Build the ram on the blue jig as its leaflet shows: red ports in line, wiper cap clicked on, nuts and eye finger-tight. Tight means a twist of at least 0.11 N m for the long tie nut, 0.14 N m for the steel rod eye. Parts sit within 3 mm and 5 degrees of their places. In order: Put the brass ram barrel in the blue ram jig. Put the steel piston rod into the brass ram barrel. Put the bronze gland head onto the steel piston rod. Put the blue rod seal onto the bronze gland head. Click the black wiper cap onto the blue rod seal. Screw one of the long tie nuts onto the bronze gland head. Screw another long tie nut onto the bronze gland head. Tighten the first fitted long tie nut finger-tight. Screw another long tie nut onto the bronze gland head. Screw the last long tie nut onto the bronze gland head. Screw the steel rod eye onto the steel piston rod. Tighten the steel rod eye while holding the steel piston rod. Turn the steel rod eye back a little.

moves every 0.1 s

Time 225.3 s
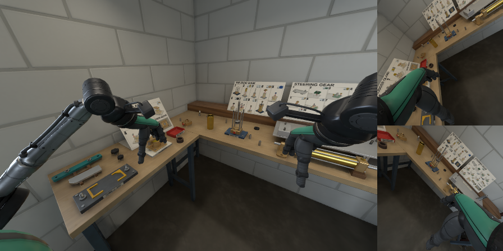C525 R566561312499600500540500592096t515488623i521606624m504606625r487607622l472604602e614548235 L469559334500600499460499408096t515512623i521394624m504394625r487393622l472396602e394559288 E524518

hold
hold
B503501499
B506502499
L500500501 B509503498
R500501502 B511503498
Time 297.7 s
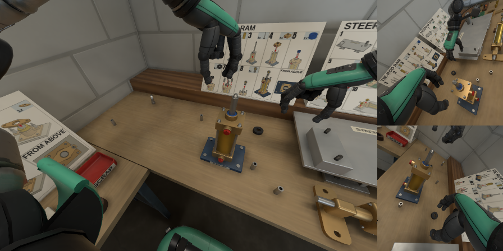C544 R575562318500600499426500567057t515511624i524583625m506584625r490540566l478539560e619537227 L514530321502600496410500456040t515480625i523426625m506425626r490459566l478461560e412504302 E524536

R491547541t500501500i500499500m500499500r499500500l501500500 L438498525502525501500
R491548540501499500500m500501500 L437502526502525501500e468527483
R492549538501498500500t499492500r500500501l500500501 L438504526502524501500e474521483
R494549533 L439504525502524501500
R495548528501499499500e482515521 L443504523502523501500
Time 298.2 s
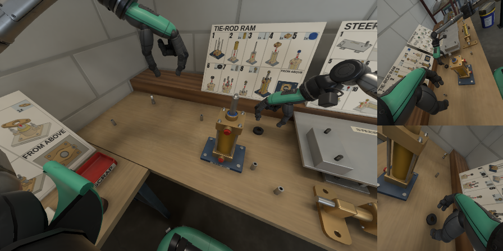C544 R571587337499600499424500565056t515511624i524582625m506583625r490540566l479539560e609546242 L483531334501600499400501498040t515480625i523426625m506425626r490459566l478461560e396517294 E524536

R497539518e487512513 L456504518501515501500
R498528509e492509506 L471503512
R500514503 L486501505
hold
hold
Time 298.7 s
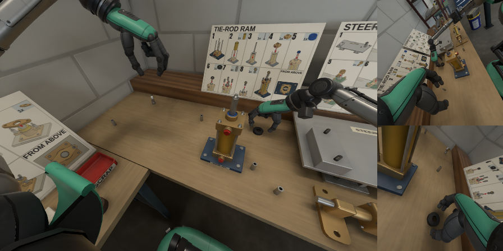C544 R570597341500600500424500565056t515511624i524582625m506583625r490540566l479539560e605550246 L472532339500600500400500507040t515480625i523426625m506425626r490459566l478461560e394520292 E524536

R500500500
hold
R500503500 L500500500
R500506501
R500510501500499501500
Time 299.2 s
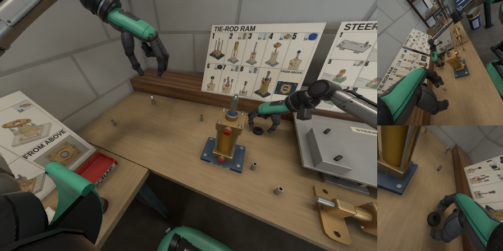C544 R570599342500600500424500565056t515511624i524582625m506583625r490540566l479539560e605551246 L472532339500600500400500507040t515480625i523426625m506425626r490459566l478461560e394520292 E524536

R499512501
R499512500
R500509500
R500505499
hold
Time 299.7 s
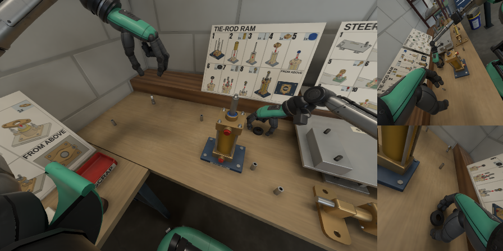C544 R570603342499600500423500564056t515511624i524582625m506583625r490540566l479539560e604553246 L472532339500600500400500507040t515480625i523426625m506425626r490459566l478461560e394520292 E524536

hold
Rt500504500i500497500m500497500
Rt500506500i500495500m500495500
Rt500506500i500495500m500495500
Rt500504500i500495500m500495500
Rt500504500i500495500m500495500
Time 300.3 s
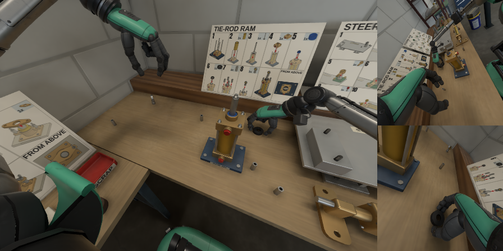C544 R570603341499600500423500564043t515518624i524576625m506576625r490540566l479539560e604553246 L472532339500600500400500507040t515480625i523426625m506425626r490459566l478461560e394520292 E524536

Ri500495500m500495500
R500500500t500504500i500495500m500495500
Rt500504500i500495500m500495500
Rt500499500i500499500m500495500
Rt501512498i499494499m500495499r500500499l500500499
Rt502526493i499488497m500490496r500500497l500500497
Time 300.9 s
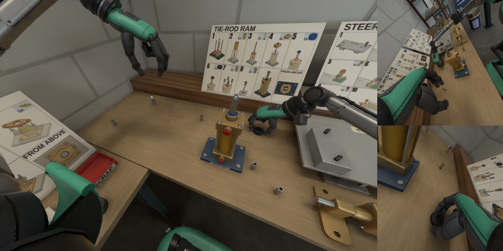C544 R570603342499600500423500564036t515519624i524570626m506570626r490540566l479539560e604553246 L472532339500600500400500507040t515480625i523426625m506425626r490459566l478461560e394520292 E524536

Rt504537487i498483495m500485493l501500497
Rt503535488r500500497l501501497
Rt503535488i497481495m499483494r500500497l501501497
Rr500500497
Rr500500497l500500498
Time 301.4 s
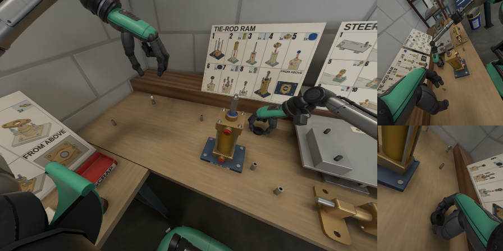C544 R570603342499600500423500564033t515522624i523570626m505570625r490540561l479540555e604553246 L472532339500600500400500507040t515480625i523426625m506425626r490459566l478461560e394520292 E524536

hold
R500498500i498481494r500501497l500500498
R500491500
R500481500
R498465499r499501499l500501499
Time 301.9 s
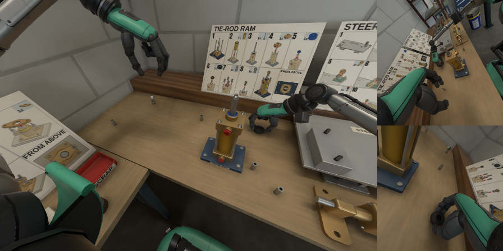C544 R570600341499600500423500564033t515522624i524570626m505570625r490541557l479540552e605552246 L472532339500600500400500507040t515480625i523426625m506425626r490459566l478461560e394520292 E524536

R495451497e507479500
R490442494e507475500
R486441491r500501499l500501499e506475500
R480441488
R475444485
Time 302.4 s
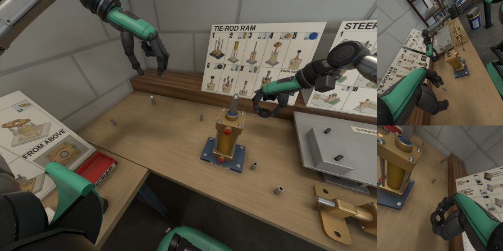C544 R564572338500600500423500564033t515522624i524570626m505570625r490542556l478542551e608541246 L472532339500600500400500507040t515480625i523426625m506425626r490459566l478461560e394520292 E524536

R470447482
R467450480500500501500
R465452479e499478502
R465452479
R464453478
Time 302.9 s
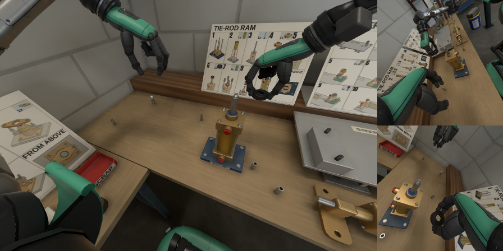C544 R548547328499600500423499564033t515522624i524570626m505570625r490542556l478542551e607530247 L472532339500600500400500507040t515480625i523426625m506425626r490459566l478461560e394520292 E524536

R463454478
R464459477
R465466478
R471483482e494486503
R478499487500500501500
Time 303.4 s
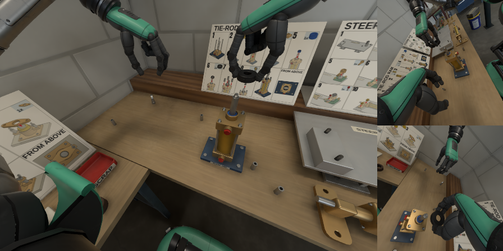C544 R530529317500600500423500564033t515522624i524570626m505570625r490542556l478542551e603520250 L472532339500600500400500507040t515480625i523426625m506425626r490459566l478461560e394520292 E524536

R488513492
R494519496
R499514499
hold
hold
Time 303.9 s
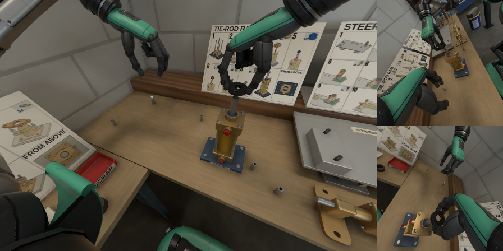C544 R527535315499600500423499564033t515522624i524570626m505570625r490542556l478542551e604523250 L472532339500600500400500507040t515480625i523426625m506425626r490459566l478461560e394520292 E524536

hold
hold
R500502499498500501500
R500504499497501501500
R500508499
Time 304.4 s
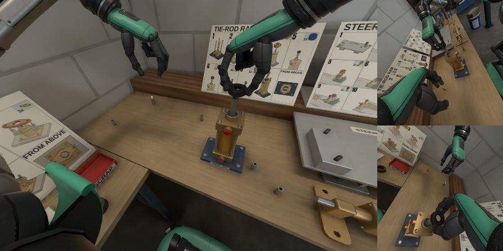C544 R527536315498600498424500565033t515522624i524570626m505570625r490542556l478542551e604523250 L472532339500600500400500507040t515480625i523426625m506425626r490459566l478461560e394520292 E524536

R500511500499500501500
R500514500
R500516500500500500500
R500521500
R500526500
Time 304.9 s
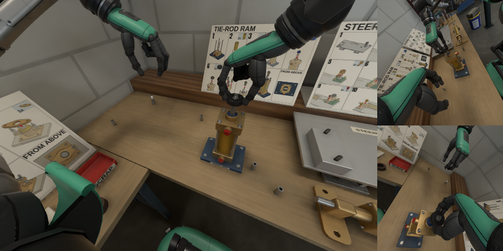C544 R527544315497600497424500565033t515522624i524569626m505569625r490542556l478542551e605527249 L472532339500600500400500507040t515480625i523426625m506425626r490459566l478461560e394520292 E524536

R500525499
R500520499
R500515499e503504497
R500512500
R500510500
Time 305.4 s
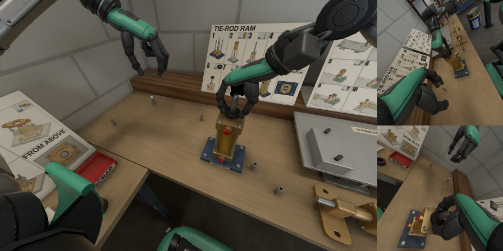C544 R527553315497600497424500565033t515522624i524569625m505569625r490542556l478542551e607531247 L472532339500600500400500506040t515480625i523426625m506425626r490459566l478461560e394520292 E524536

R500510500
R500510500
hold
hold
R500505500
R500502500
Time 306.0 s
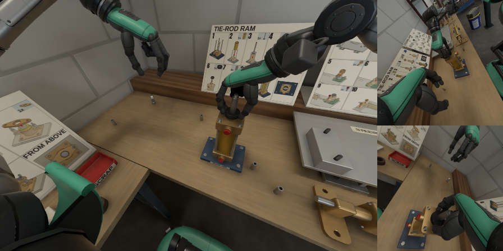C544 R527554315497600498424499565033t514521624i524569625m505569625r490542556l478542551e607532248 L472532339500600500400500507040t515480625i523426625m506425626r490459566l478461560e394520293 E524536

R500500500
R500498500
R500498500
R500498500
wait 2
R500499499t501519496i499491498m501492498
R500500499t500501500i500499500m500499500
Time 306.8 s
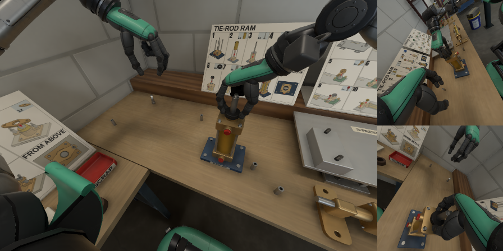C544 R527553315497600497424500565034t514521624i524570626m506570626r490542556l478542551e607531247 L472532339500600500400500507040t515480625i523426625m506425626r490459566l478461560e394520292 E524536

Rt500499500i500501500m500501500
Rt500499500i500501500m499501500
Rt500499500i500502500m500502500
R500500500t500498500i500502500m500502500
Rt500493499i500508499m501509499r500500503l500499503
Rt500495500i500507500m501507500r500499504
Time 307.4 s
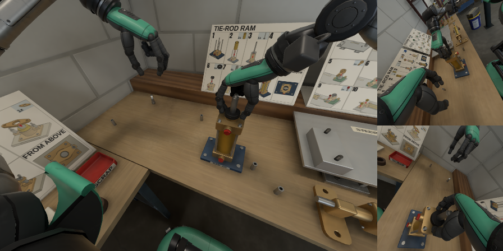C544 R527553315497600497424500565043t514516624i524575626m505575625r490542557l478541552e607532248 L472532339500600500400500507040t515480625i523426625m506425626r490459566l478461560e394520292 E524536

Rr500497504l501498506
R500497500t501500500r500499505l500499503
R500488500r500500504l500500503
R500478499r500501503l500500502
R500470499r500500502
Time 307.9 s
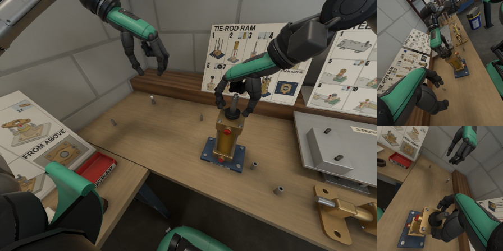C544 R527551315497600497424500565051t515514624i524580626m506580626r490540564l478540557e606530248 L472532339500600500400500507040t515480625i523426625m506425626r490459566l478461560e394520292 E524536

R500467500r500500502l501500501
R500466500l501500501e494481504
R503471497500499500500t500504501i500496500m500496500l501499501
R511482491500498500500t500509501i500490500m500490500
R521496485500497499500t500502500i500498500m500498500
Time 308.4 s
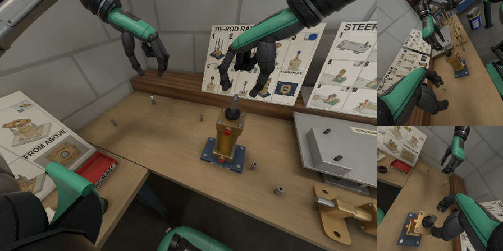C544 R529535313498600497423500564042t515518625i524575626m506575626r490540566l479539559e605523249 L472532339500600500400500507040t515480625i523426625m506425626r490459566l478461560e394520292 E524536

R532510479500497499500t501513497i499493498m500494498r500500499l500500499
R537522475500496500500t500504500i500495500m500496500r500500501l500500501
R534533476500496500500t500503500l500500501
R528542480500496499500t500501500i500499500m500499500r500500501l500500501e521522464
R520552486500496499500t501518496i499492498m500491497r500500497l500500498e516521468
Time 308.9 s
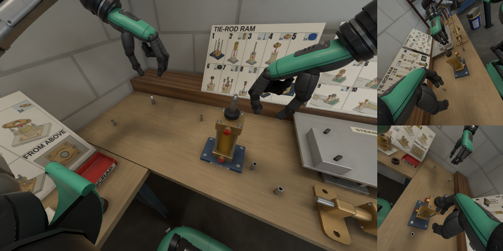C544 R544547302498600498419500559028t516525624i524568625m506569625r490540567l479539560e616533233 L472532339500600500400500507040t515480625i523426625m506425626r490459566l478461560e394520292 E524536

R514558490500496499500t499501500i500499500m500499500r500500499l500500499
R510561493500495499500t499496501
R507561495501495499500r500500501
R504560497501495499500
R502556497501495499500i500501500
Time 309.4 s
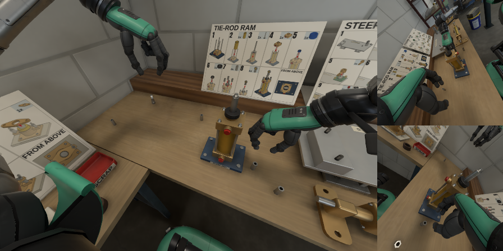C544 R549577299500600499415500552026t515526624i524567625m506568625r490540566l478539559e619544222 L472532339500600500400500506040t515480625i523426625m506425626r490459566l478461560e394520292 E524536

R501545498e499513493
R500531499500498500500
R500515500
R500505500500499500500
R500500500
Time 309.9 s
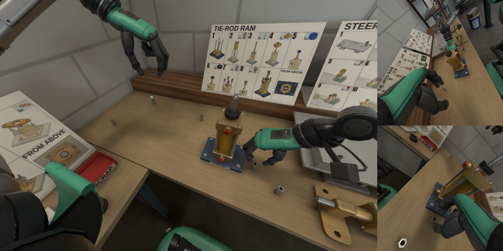C544 R550592299500600500413500548027t515526624i524568625m506568625r490540566l478539559e619549220 L472532339500600500400500507040t515480625i523426625m506425626r490459566l478461560e394520292 E524536

hold
hold
R500503500
R500508501
R500512501
R500514500501500500500
